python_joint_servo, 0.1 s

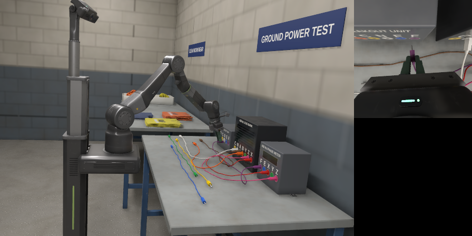R joints -27 55 71 -12 37 29, 690 220 927, 33 2 -94, 11 -99 1, 12. Torso joints 512. Base. Camera 84 -1546 1370, 18 97 -17, 98 -17 7
arm.servo_j([-0.475, 0.957, 1.246, -0.215, 0.639, 0.515])
arm.gripper.move(0.012)
torso.move(0.512)
base.move(0.000, 0.000, 0.000)

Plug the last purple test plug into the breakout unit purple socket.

arm.servo_j([-0.471, 0.995, 1.203, -0.239, 0.649, 0.597])
arm.gripper.move(0.000)
